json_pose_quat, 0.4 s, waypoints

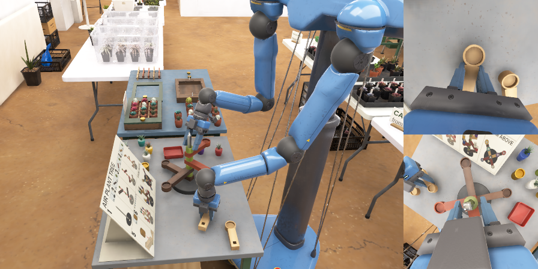R 425 -190 206, 44 17 -88, 35 -94 -1, 45. L 475 53 29, -13 -12 -98, -68 73 0, 29. Base. Camera 960 831 989, -42 -73 -53, -87 49 2
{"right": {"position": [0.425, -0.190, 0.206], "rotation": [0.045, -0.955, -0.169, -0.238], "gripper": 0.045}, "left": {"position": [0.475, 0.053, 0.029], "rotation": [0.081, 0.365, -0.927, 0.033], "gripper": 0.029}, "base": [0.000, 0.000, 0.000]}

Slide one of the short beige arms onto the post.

{"right": {"position": [0.396, -0.224, 0.258], "rotation": [0.037, -0.962, -0.136, -0.235]}, "left": {"position": [0.477, 0.021, 0.104], "rotation": [0.080, 0.449, -0.889, 0.041], "gripper": 0.017}}
